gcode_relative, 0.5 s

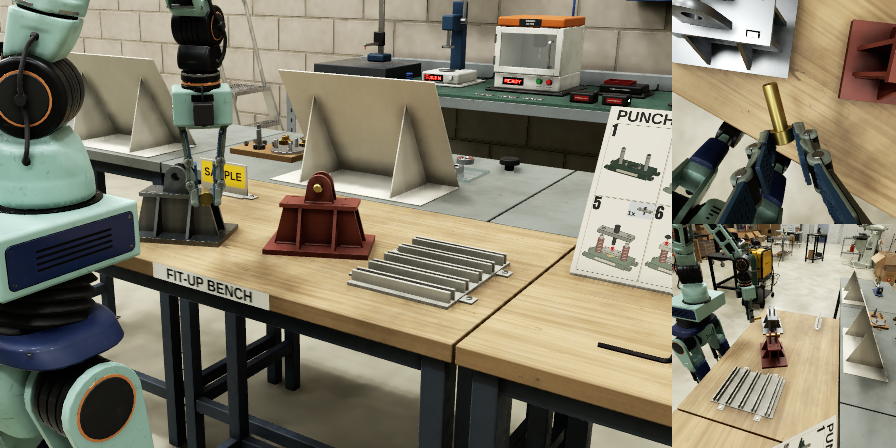R 347 4 121, 4 4 -100, 72 -69 0, 24. Base. Camera -620 -918 470, 79 53 -29, 56 -83 1

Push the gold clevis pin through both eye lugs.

G91 G1 X-11.9 Y84.3 Z13.4 A1.0 B-0.7 C-18.6 S0.2
